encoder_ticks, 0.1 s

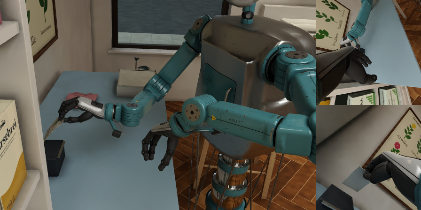R joints 40 10 -56 85 -60 -70 85, 632 -108 196, 82 -26 -52, 49 -16 86, 0, tips 15 43 122, 21 54 125, 4 56 124. L joints 86 67 -92 129 73 -45 -16, 420 189 187, 30 9 -95, -25 97 2, 39, tips 15 -20 124, 21 -74 125, 4 -74 125. Torso joints 355. Base. Camera 697 848 710, -35 -83 -44, -93 36 5
2503,2162,1412,3011,1368,1247,3012,0,15,43,122,21,54,125,4,56,124,3029,2810,1003,3510,2876,1533,1862,39,15,-20,124,21,-74,125,4,-74,125,355,0,0,2048

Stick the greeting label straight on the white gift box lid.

2489,2195,1407,3054,1381,1276,3011,0,15,49,120,21,48,122,4,55,123,3029,2774,1008,3490,2860,1524,1890,39,15,-20,124,21,-74,125,4,-74,125,355,0,0,2048
